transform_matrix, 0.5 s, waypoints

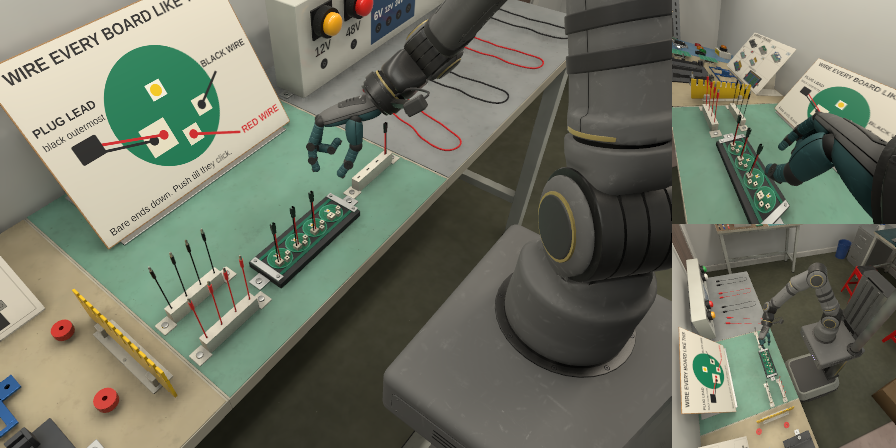R 429 -19 125, -8 44 -90, 85 50 17, 14, tips 13 21 105, 13 58 105, 5 36 62. Base. Camera 18 404 635, 47 -49 -73, -75 -66 -4
matrix: -0.524 0.848 -0.080 0.429 0.747 0.502 0.435 -0.019 0.409 0.168 -0.897 0.125; gripper: 0.014; thumb: 0.013 0.021 0.105; index: 0.013 0.058 0.105; middle: 0.005 0.036 0.062
base: 0.000 0.000 0.000

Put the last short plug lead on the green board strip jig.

matrix: -0.901 0.354 -0.250 0.435 0.307 0.929 0.209 -0.054 0.306 0.112 -0.946 0.124; gripper: 0.013; index: 0.012 0.058 0.105
